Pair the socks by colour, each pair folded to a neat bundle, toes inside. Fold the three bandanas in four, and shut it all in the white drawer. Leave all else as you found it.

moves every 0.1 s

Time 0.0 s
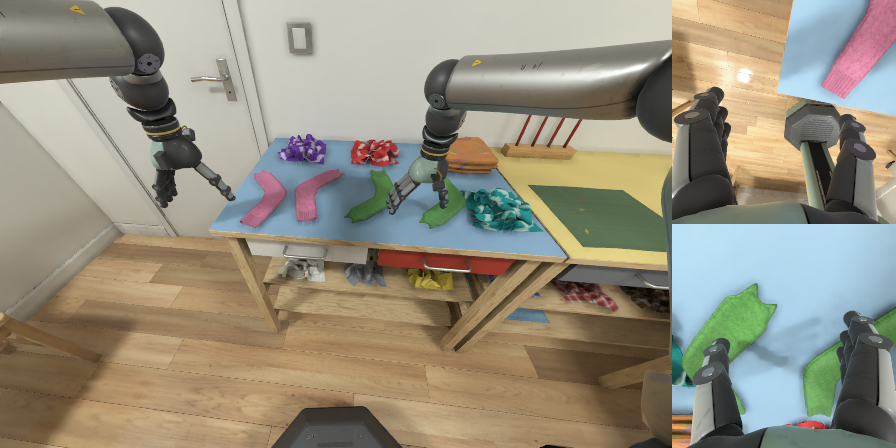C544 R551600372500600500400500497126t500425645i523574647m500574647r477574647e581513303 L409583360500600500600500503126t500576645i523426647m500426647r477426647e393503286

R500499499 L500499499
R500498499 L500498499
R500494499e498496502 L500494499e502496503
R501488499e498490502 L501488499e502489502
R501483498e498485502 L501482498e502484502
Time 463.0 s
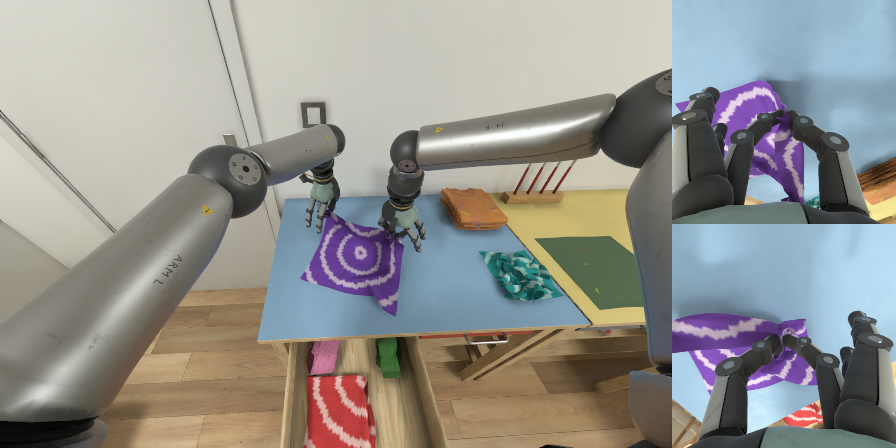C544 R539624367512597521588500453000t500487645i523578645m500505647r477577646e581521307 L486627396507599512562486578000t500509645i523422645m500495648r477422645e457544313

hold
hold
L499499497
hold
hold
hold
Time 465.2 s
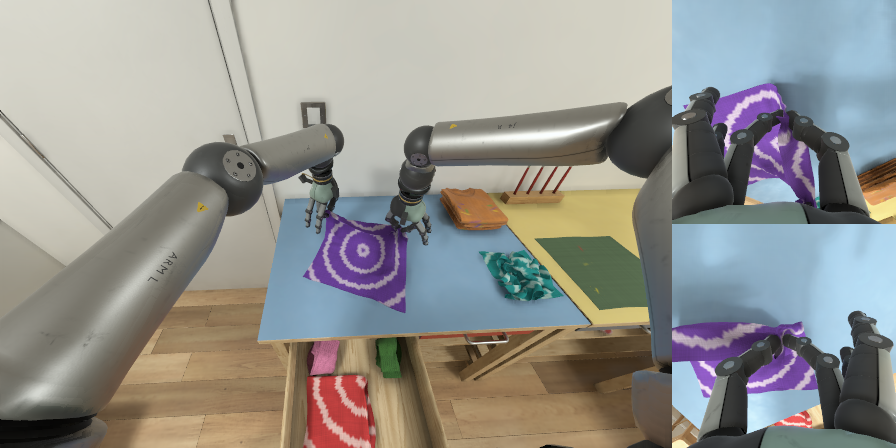C544 R545624372509597522592500460000t500487645i523578645m500505647r477577646e585524307 L486627396506599513562486577000t500509645i523422645m500495648r477422645e455543313

hold
R499498499500500500500
R499499498
hold
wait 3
R499498498 L498498497
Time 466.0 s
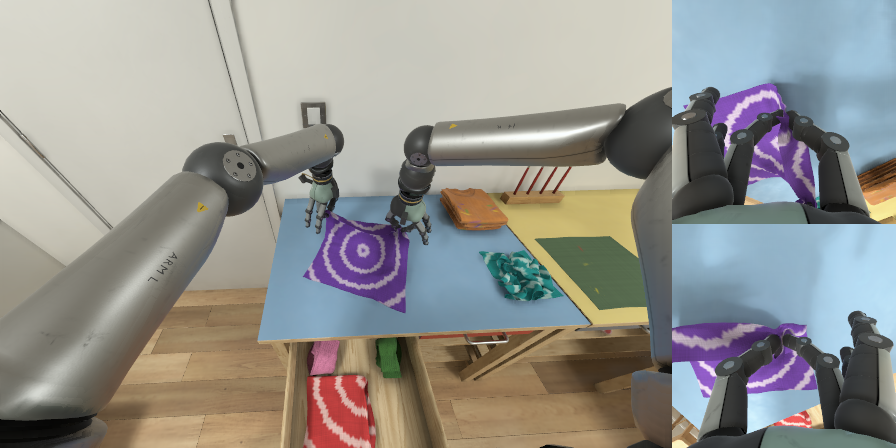C544 R545624372510597522592500460000t500487645i523578645m500505647r477577646e585525307 L486627396506599513562486577000t500509645i523422645m500495648r477422645e455543313

R499497494499499500500 L498496493499498500500
R498495489498499501500 L497493489499496500500
R497494484497499501500 L497490484498494500500
R495494480496498501500 L495490480498493501500
R494497478497499501500 L494494479498494501500
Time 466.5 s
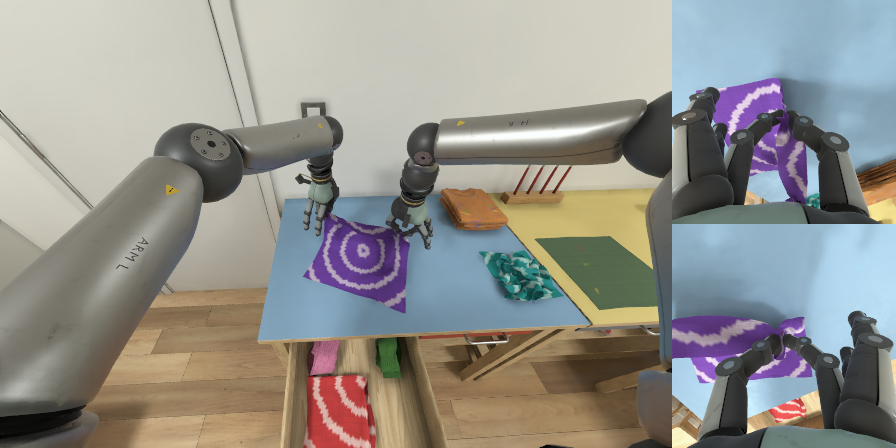C544 R544622365507598517593500463000t500487645i523578645m500505647r477577646e588523305 L484623389504599510554489583000t500509645i523422645m500495648r477422645e450537313

R494500478498499501500 L493499478498496501500
R494504479498499501500 L492503479498498501500
R493507480498500501500 L491506479498500500500
R492510480 L491508480498501500500
R491511480498500500500 L490509480498500501500
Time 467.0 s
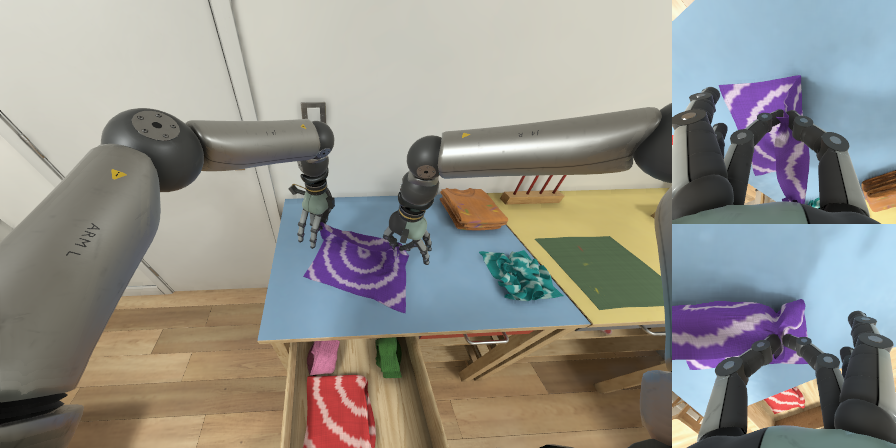C544 R540626354506599514593500463000t500487645i523578645m500505647r477577646e591524304 L481627378503600507553492585000t500509645i523422645m500495648r477422645e437533314

R492511482 L491510481498500501500
R492512482499500501500 L491511481497500501500
R492512481498500501500 L491511482
R493512482e497503503 L493512483498500500500
R493513483499500500500 L493513484497500501500
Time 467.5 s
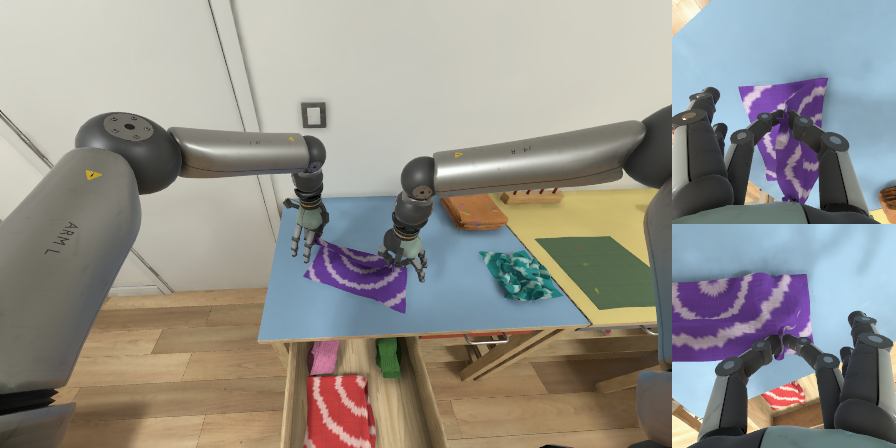C544 R536633345505599512593500463000t500487645i523578645m500505647r477577646e591527305 L476634369502600503552497585000t500509645i523422645m500495648r477422645e429534314

R493513484499500501500 L492514484
R494514485498500501500 L493515485498500501500
R495515485 L494515486498500501500
R495516486499500500500 L495516487498500501500
R495517487499500501500 L495516488497500501500
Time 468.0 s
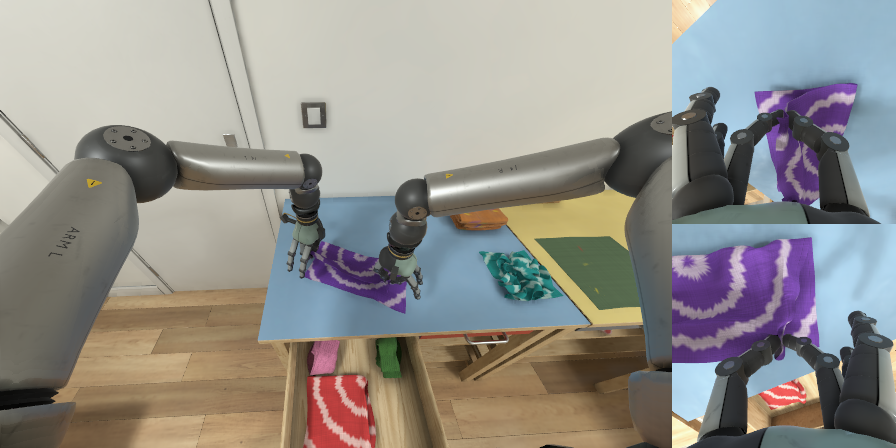C544 R533642337504600509593500463000t500487645i523578645m500505647r477577646e590532307 L473643362499600498552502585000t500509645i523422645m500495648r477422645e425538314

R496514490499500501500 L496513491
R497510493 L498510494499500500500
L499505496499500500500
hold
R500499499
hold
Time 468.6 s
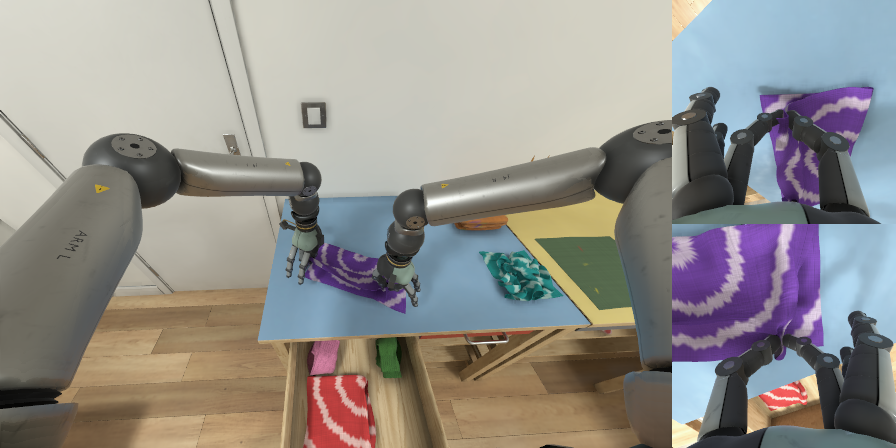C544 R532646335503600508593500463000t500487645i523578645m500505647r477577646e589535309 L472646360499600496552504585000t500509645i523422645m500495648r477422645e425541315

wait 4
R500500499 L500500500
hold
hold
L500499499
hold
R500499499
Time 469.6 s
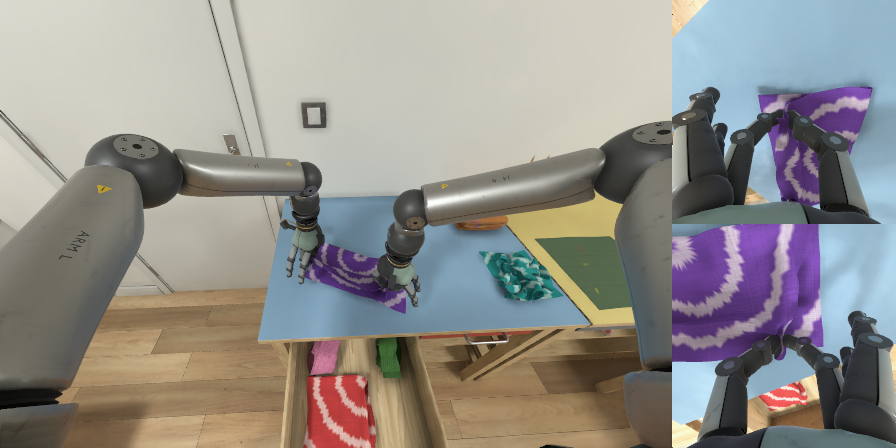C544 R532646335503600508593500463000t500487645i523578645m500505647r477577646e589535309 L473647360499600496552504585000t500509645i523422645m500495648r477422645e426541315

R501499497 L499500496
R502500494 L498501494
R501501493 L497503493501500500500
R501502493 L497504493
R498504496 L497504495
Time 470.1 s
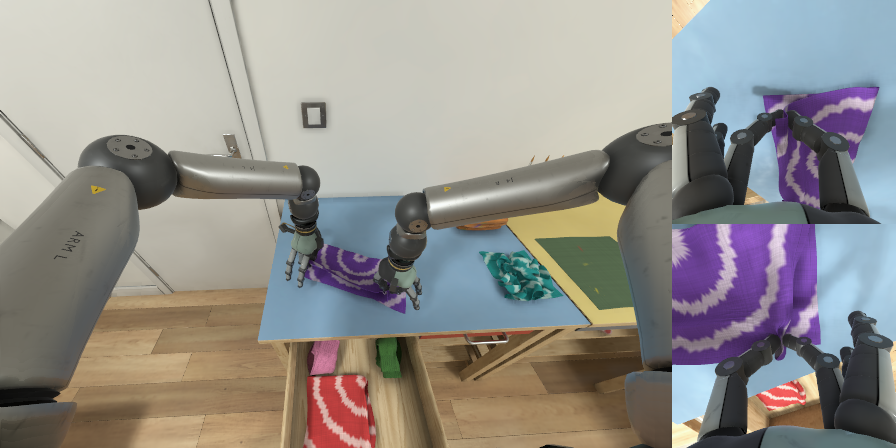C544 R533647332503600508593500463000t500487645i523578645m500505647r477577646e590535308 L472648358499600497552503585000t500509645i523422645m500495648r477422645e423541315

R495506500 L498504497
R493507502 L498504498
R492507502 L499504499
R492508501 L499504499
R494508501 L500504498
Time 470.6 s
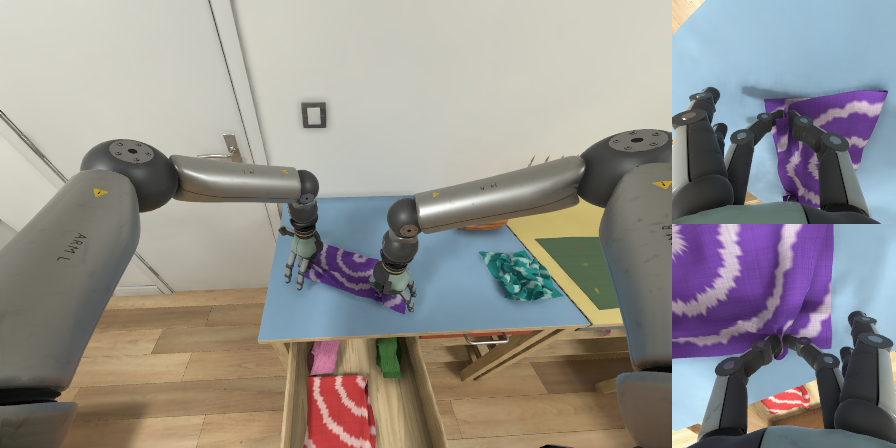C544 R530651333503600508593500463000t500487645i523578645m500505647r477577646e587538311 L471651357499600497552503585000t500509645i523422645m500495648r477422645e423543315

R497507500 L500503498
R498505499 L500502499
R499502499
hold
hold
R501499498t500513494i500503498m500480489r500503498
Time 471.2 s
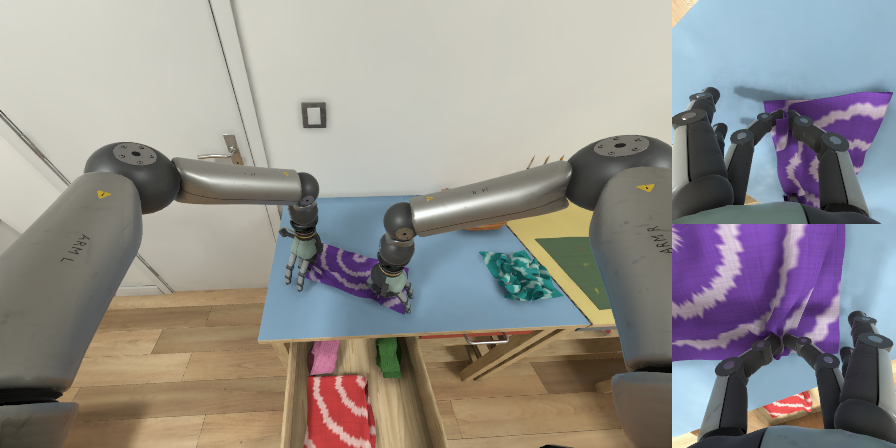C544 R529654333503600508593500463000t500487645i523578645m500505647r477577646e585540311 L471652357499600497552503585000t500509645i523422645m500495648r477422645e423544315

Rt500505497i500511494m500494495r500512493
R502500498t500495500i500518489m500509499r500514492
R502500497t500491500i500514491m500515500r500518489
R502500497t500489501i500513491m500516501r500516489
R502499497t500493501i500510492m500509501
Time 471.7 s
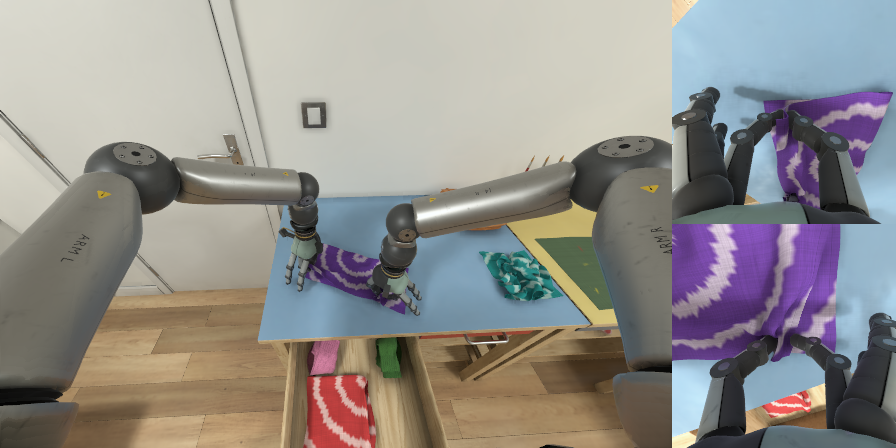C544 R530654333503600508593500463019t500481645i523596635m500517647r477598633e587540311 L471652357499600497552503585000t500509645i523422645m500495648r477422645e423544315

R502499497t500497500m500503500
R502499498
Ri500503497
Ri500503497
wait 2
R503499497i500503498
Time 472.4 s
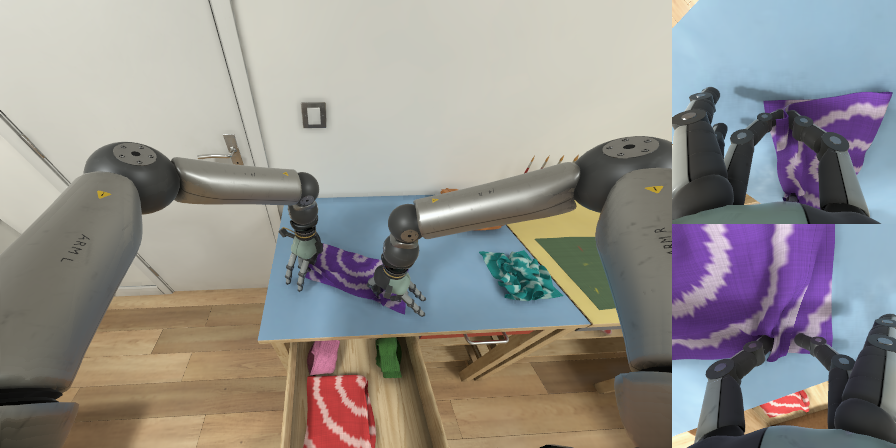C544 R531654332503600508593500463024t500478645i523600632m500520647r477602630e588540311 L471652357499600497552503585000t500509645i523422645m500495648r477422645e423544315

R507499495
R511500493499500500500i500503497
R513500491
R514499491i500501499e515507493
R513499491e515509493
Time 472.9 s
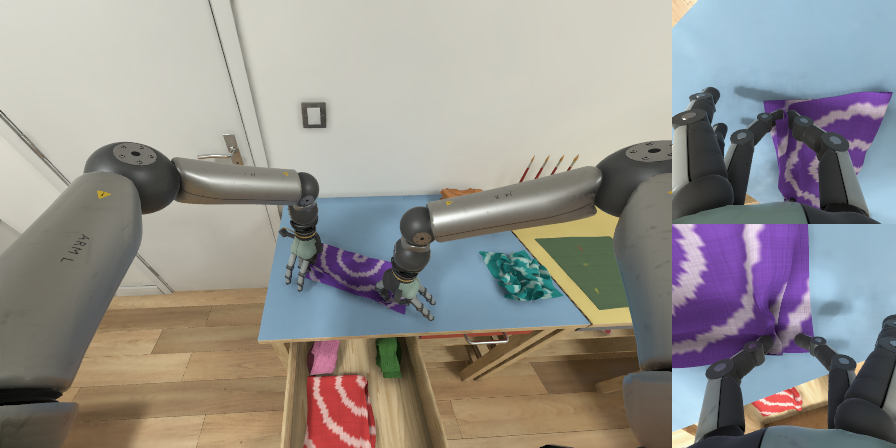C544 R537654329503600507593500463024t500478645i523603629m500520647r477602630e594541307 L471652357499600497552503585000t500509645i523422645m500495648r477422645e423544315

R513499492e513506493
R513499493
R513500492t500501500
R512500493
R512500493t500506499
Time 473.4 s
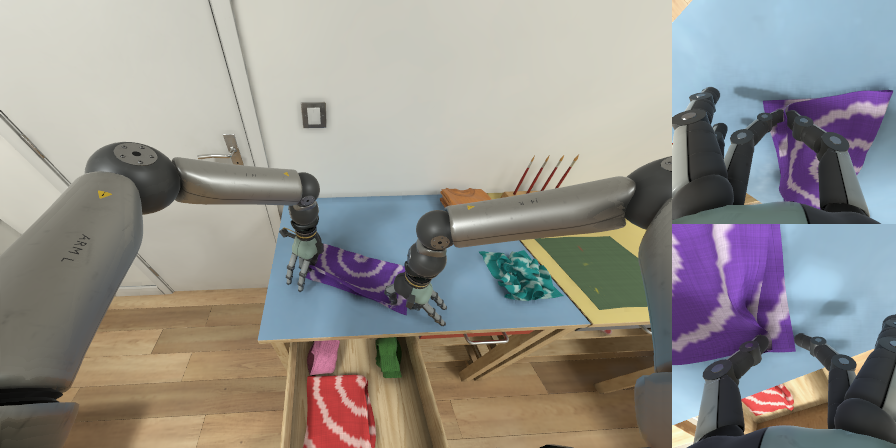C544 R543654325502600508593501463031t500472646i523603629m500520647r477602630e601542303 L472652357499600497553503585000t500509645i523422645m500495648r477422645e423544315

R513500494t500509498
R513500494t500512497
R513500494t500516496e508506494
R513501495t500519496e509509494
R514501495499501498500t500522495e509508494
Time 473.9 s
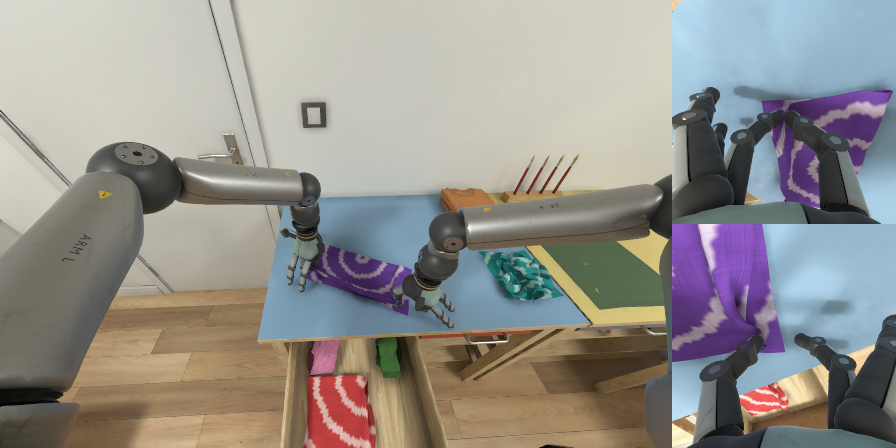C544 R548653324501600508593502463036t500466647i523603629m500520647r477602630e607544299 L473652356500600497553503585000t500509645i523422645m500495648r477422645e424544315

R515499496t500524494e508504494
R514497496t500527493
R514494496t500530491
R514491495t500532490
R515489495t500534489
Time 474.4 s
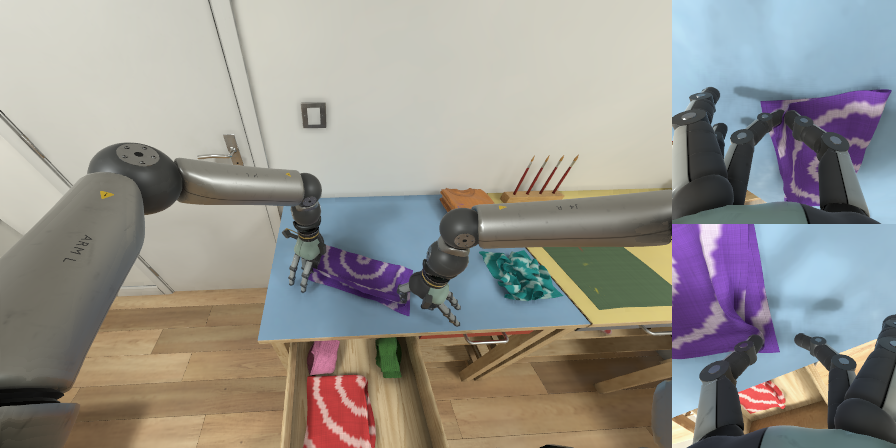C544 R551650324501600509593503463038t500465647i523603629m500520647r477602630e611544295 L474652356501600496554503584000t500509645i523422645m500495648r477422645e424544315

R515488495t500537487
R514489495t500539486
R513492494t500541484
R512497494t500542483
hold
